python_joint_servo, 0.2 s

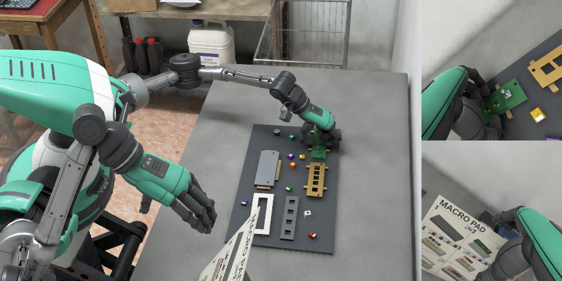R joints 138 54 -62 91 -92 114 -145, 469 -279 387, 0 0 -100, 100 0 0, 96, tips 15 -12 123, 21 106 124, 4 106 125, -13 107 122, -28 104 102. L joints 87 61 -65 88 64 -65 28, 658 345 13, 0 0 -100, -100 -3 0, 22, tips 17 -20 107, 17 -71 108, 6 -44 74, -10 -40 65, -21 -39 59. Torso joints 146. Base. Camera 743 -859 1077, -25 72 -65, 97 24 -10
right.servo_j([2.406, 0.948, -1.088, 1.584, -1.609, 1.996, -2.522])
right.gripper.move(0.096)
right.move_thumb(0.015, -0.012, 0.123)
right.move_index(0.021, 0.106, 0.124)
right.move_middle(0.004, 0.106, 0.125)
right.move_ring(-0.013, 0.107, 0.122)
right.move_little(-0.028, 0.104, 0.102)
left.servo_j([1.512, 1.065, -1.129, 1.532, 1.118, -1.140, 0.496])
left.gripper.move(0.022)
left.move_thumb(0.017, -0.020, 0.107)
left.move_index(0.017, -0.071, 0.108)
left.move_middle(0.006, -0.044, 0.074)
left.move_ring(-0.010, -0.040, 0.065)
left.move_little(-0.021, -0.039, 0.059)
torso.move(0.146)
base.move(0.000, 0.000, 0.000)

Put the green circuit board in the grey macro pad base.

left.gripper.move(0.018)
left.move_thumb(0.017, -0.023, 0.106)
left.move_index(0.018, -0.067, 0.106)
left.move_middle(0.006, -0.044, 0.072)
left.move_ring(-0.010, -0.040, 0.063)
left.move_little(-0.021, -0.039, 0.057)
